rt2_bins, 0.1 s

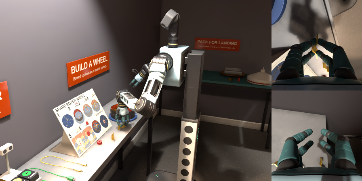R 455 -338 166, 65 -17 -74, 0 -97 23, 20, tips 19 -18 131, 19 18 131, -19 18 131, -19 -18 131. L 324 205 41, 0 0 -100, -91 42 0, 0, tips 19 7 130, 19 -6 130, -19 -11 130, -19 6 129. Base. Camera -266 1591 762, 32 -90 -30, -94 -34 2

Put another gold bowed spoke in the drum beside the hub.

0 128 128 128 128 128 128 210 128 128 128 128 128 128 128 128 128 128 128 128 128 128 136 128 128 128 255 128 128 128 128 128 128 128 128 128 128 128 128 128 128 128
